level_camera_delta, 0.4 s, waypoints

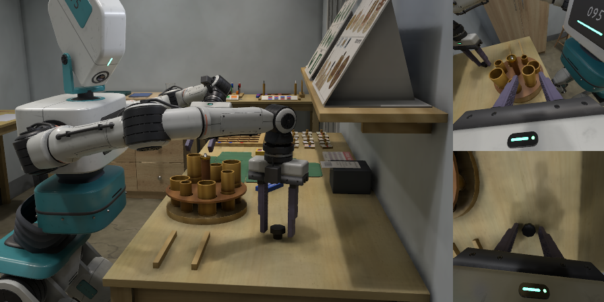R 112 435 1051, 0 100 0, 90 0 -44, 56. L -82 302 1352, -22 57 -79, -96 0 27, 57. Base. Camera 458, 0 23 97, 100 2 0

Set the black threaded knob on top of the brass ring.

R500500500500501500467 L500500500500500500500 B499500500
